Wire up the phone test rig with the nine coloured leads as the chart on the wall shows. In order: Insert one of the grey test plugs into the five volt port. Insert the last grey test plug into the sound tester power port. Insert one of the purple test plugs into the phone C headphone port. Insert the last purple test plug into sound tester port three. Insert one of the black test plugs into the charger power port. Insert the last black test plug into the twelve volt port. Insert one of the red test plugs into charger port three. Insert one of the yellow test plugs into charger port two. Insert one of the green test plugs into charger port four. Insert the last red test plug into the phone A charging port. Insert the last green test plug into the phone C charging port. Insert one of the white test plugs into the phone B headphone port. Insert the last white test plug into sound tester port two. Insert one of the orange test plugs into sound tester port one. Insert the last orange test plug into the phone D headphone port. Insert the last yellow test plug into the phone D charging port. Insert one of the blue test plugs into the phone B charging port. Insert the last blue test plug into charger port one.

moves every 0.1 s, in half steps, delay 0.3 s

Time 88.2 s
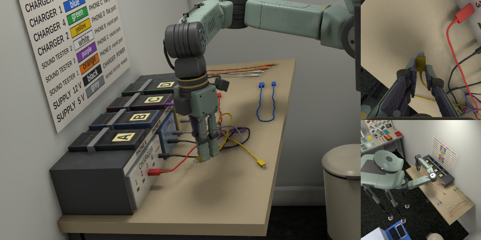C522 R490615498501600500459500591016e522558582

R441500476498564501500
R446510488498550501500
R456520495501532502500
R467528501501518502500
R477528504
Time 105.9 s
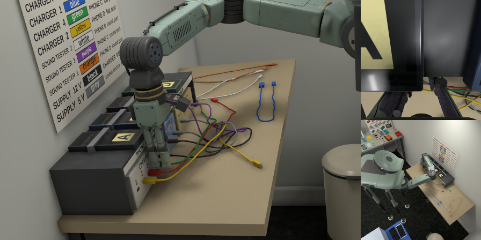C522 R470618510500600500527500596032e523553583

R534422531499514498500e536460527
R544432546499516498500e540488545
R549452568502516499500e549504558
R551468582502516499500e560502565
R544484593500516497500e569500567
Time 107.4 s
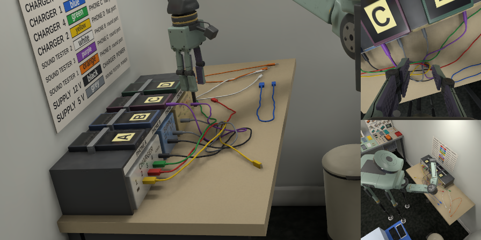C522 R494595565500600500561500579042e570547616

R522566579502516499500
R522566579502516499500
R524558582500516500500e553528513
R528540589500516500500e555518509
R531524596501516502500e558514506
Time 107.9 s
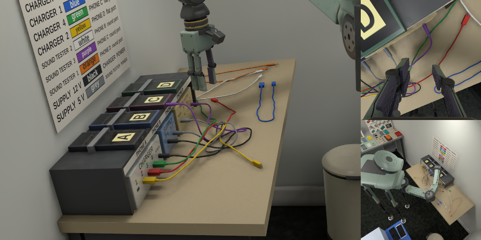C522 R501610589500600500573500568042e585556622

R534510599501516502500e555510503
R533504598500516500500
R524500582502516499500
R511500556502516499500
R493502519502514499500
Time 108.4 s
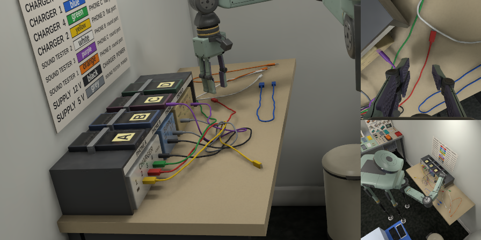C522 R509616614500600499582501557042e599559623

R482504494500512500500
R479504481501510502500
R485504482
R491502486
R496500495500502500500
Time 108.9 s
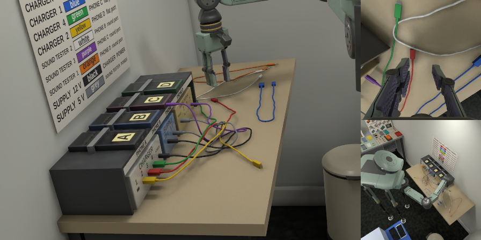C522 R508616620500600499588500547042e598560623

hold
R500500500500500500500
R500502500500498500480
R500506500500500500500
R497514500e497498500
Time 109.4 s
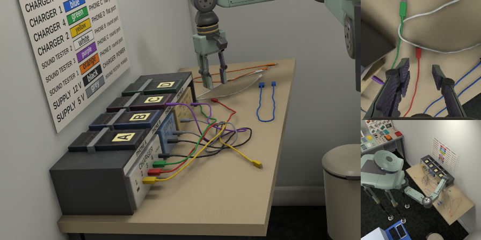C522 R506617618500600500590500545042e597560623

R493526501
R491534502
R494542502
R494542502500502500500
R497536503
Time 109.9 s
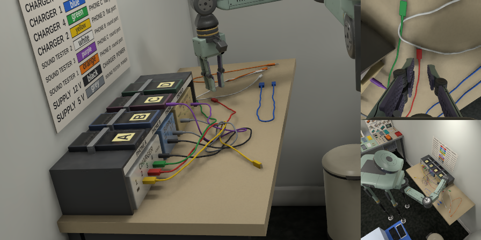C522 R505620618500600500589500545022e596562624

R500528500
R500518500
R500510500
hold
R500502500500500500478
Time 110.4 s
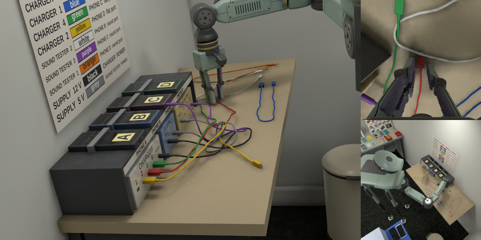C522 R505630618500600500590500544022e595567624

hold
hold
R500502500
hold
hold
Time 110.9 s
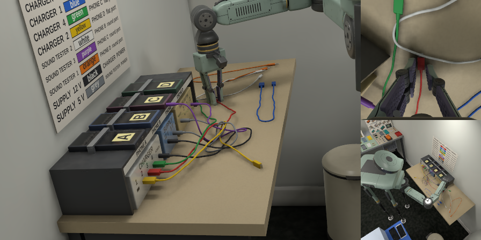C522 R505630618500600500590500544013e595567624

hold
hold
R500500500
R500492500
R500480500
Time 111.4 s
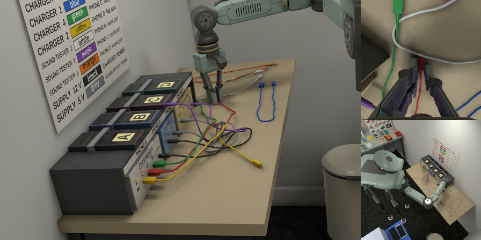C522 R505630618500600500590500544011e595567624

R503460500500498500500e503476497
R508448504500496500500e510470497
R523444512500492500500e523472496
R537452519500490500500e536478496
R550468518500486500500e549486496
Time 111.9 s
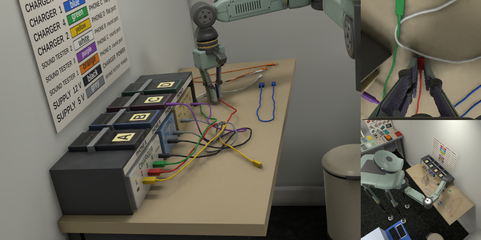C522 R505625618500600500589500545011e596563624

R556484508499484498500e556494495
R547496481499484498500e543498495
R531498450499484498500e526498497
R507496421500484500500e502494499
R489490402500484500500e477490501
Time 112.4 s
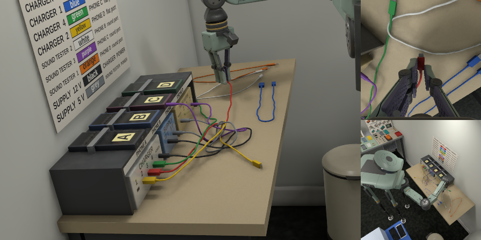C522 R516616621500600500584500554011e607560623

R478482396499484498500e454486502
R473472397499482498500e448476500
R472458401500482500500
R475446408500484500500
R476436413497484500500
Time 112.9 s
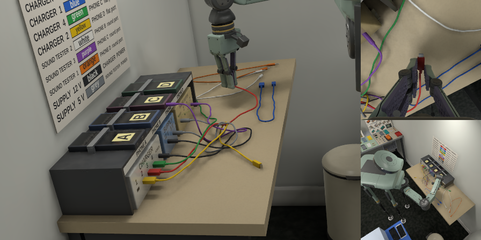C522 R515612596500600500574500568011e601556623

R476436413497484500500
R474450410499484498500
R473464403500484500500e423466476
R471482397500484500500e421470475
R470492392498484501500e415478470
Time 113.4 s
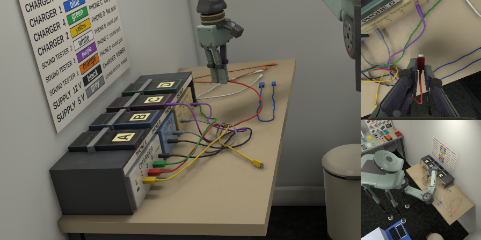C522 R509598575500600500564500577011e585547620

R470500390498484501500e411484465
R470500390498484501500e408490459
R470500390498482501500e396516457
R470500392498484501500e398518450
R467502392497484500500
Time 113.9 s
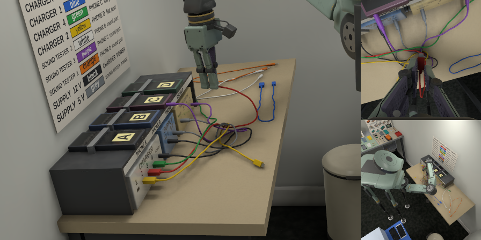C522 R502595548500600500552500585011e562541611

R464502392500484500500
R455500397500482500500
R444498406498484501500
R434498422498484501500e437500428
R428500436498486501500e446500430
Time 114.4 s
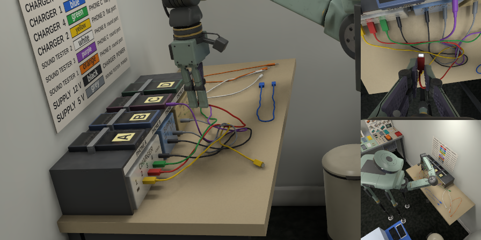C522 R493595520501600501539499592011e537543594

R433508457500490503500e458512447
R443516475500492503500e469518463
R458524491e483516483
R472528500
R484524506
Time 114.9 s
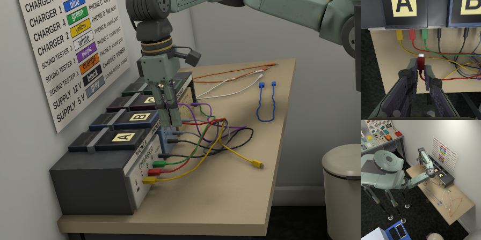C522 R476596502501600501528499596011e523545577

R490516503498500501500
R494506502
hold
hold
hold
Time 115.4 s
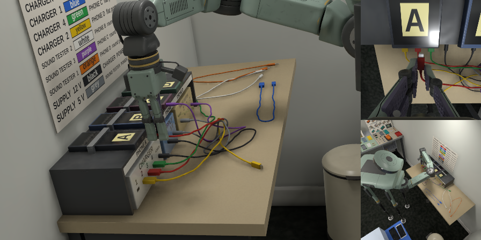C522 R471602502500600500526500596011e521548577

R498500501500498500500
R497500503500496500500
R494500502
R491500502
R488500502
R488500502
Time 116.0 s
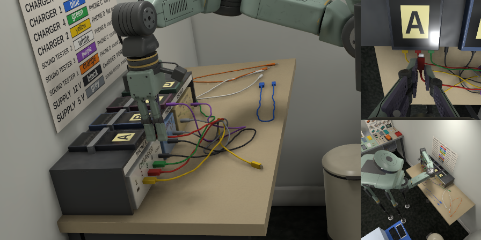C522 R470602503500600500525500597011e521548577

R488500502
R485500504
R484500506
R481500505
R482500507
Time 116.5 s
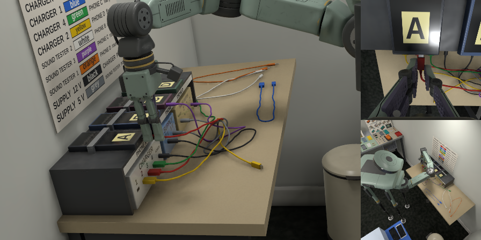C522 R468601503501600500524500597011e521549576

R488500505
hold
hold
R494500502
R500500500501500504510
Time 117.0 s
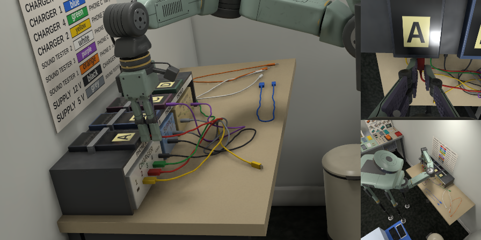C522 R467601503502600500524500597011e520549575

R501500502500500503508
hold
hold
hold
R502494499
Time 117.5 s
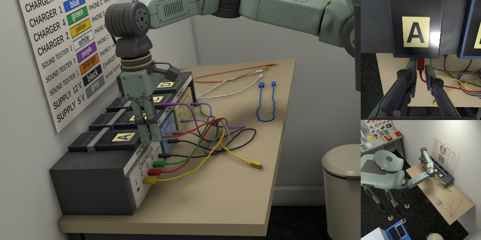C522 R467601503500600500524500597020e521549576

R506486500500502500523
R516478507e512480508
R527474519500506500500
R541476539500510500500
R552482558500514500500
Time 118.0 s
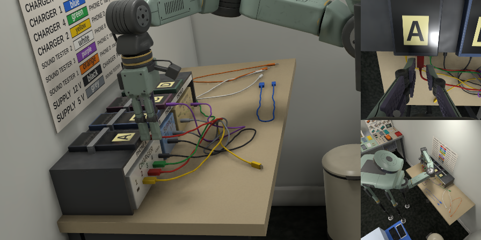C522 R469599504500600500525500597024e522547577

R557490580502516499500
R553496591502518499500e569492575
R545500603502518499500e577492576
R538500607499518498500
R533500611499518498500
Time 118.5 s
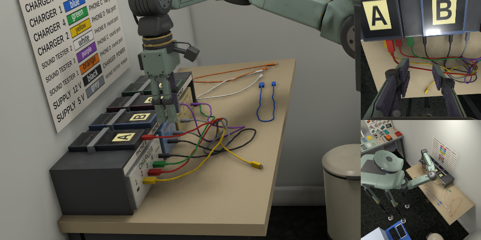C522 R481595520499600500537500593043e535544592

R532502609500520497500
R530500610502520499500
R531500612502520499500e584506547
R529504609502518499500e580506540
R528510605502518499500e576512535
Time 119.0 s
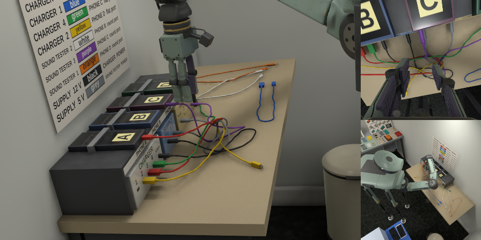C522 R491595551499600500554501584043e556546610

R527524603502518499500e574520532
R527538597500520500500e570526527
R526548593500520500500e565532524
R526550593502518499500e561528519
R527542597502518499500
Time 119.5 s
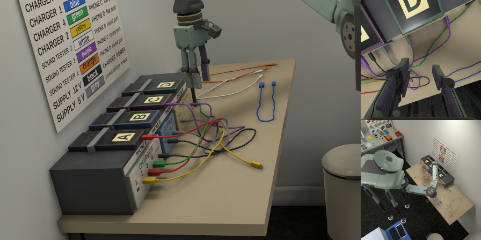C522 R497600575500600500566501575043e576551619

R530530601500518500500
R532520604500518500500
R535516604502518499500e556510505
R535514604503520500500e551506502
R531514605503520500500e543508501
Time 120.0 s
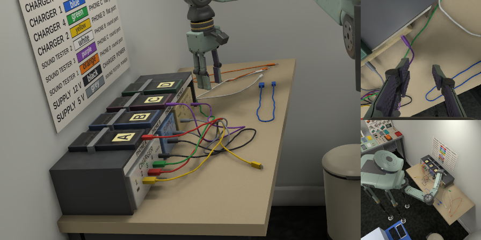C522 R505609601500600499577501563043e592558623

R509516592500518500500e514510501
R483516579500518500500
R448514559502518499500
R424512546503518500500
R414512531503518500500
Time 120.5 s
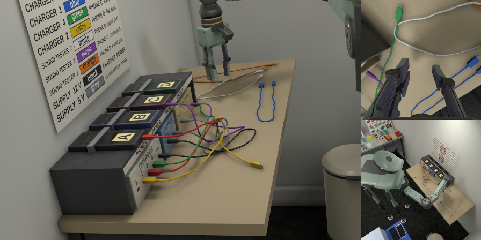C522 R508614628500600499588500548043e599561624

R421512522501514502500e420502492
R439508515501510502500
R462504508501506502500
R481502503
R492500499
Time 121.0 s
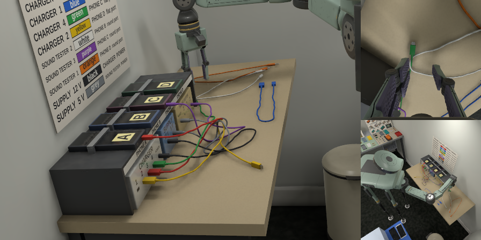C522 R491616635501600499593500537043e580562622

hold
hold
hold
hold
R499506498500504500480
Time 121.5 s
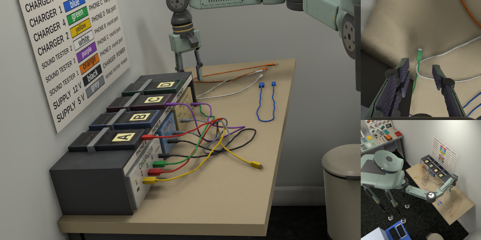C522 R488617635500600500593500536043e577563622

R499512498500506500500
R496524498500508500500
R496532498500510500500
R496538498500510500500
R497538497500510500500
R499530498e498510501
